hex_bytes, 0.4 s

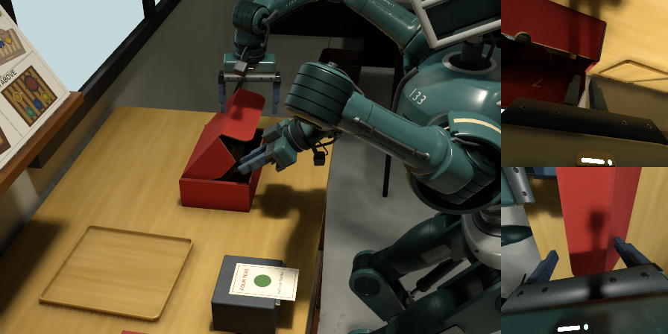R -22 659 1189, -5 100 0, -100 -5 -1, 104. L -29 725 1057, -81 58 11, -12 2 -99, 18. Base. Camera 1644, -2 57 82, 100 3 0

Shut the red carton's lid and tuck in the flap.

8008008008008008000D17E6B517DC7EF99D80FD5E800800800
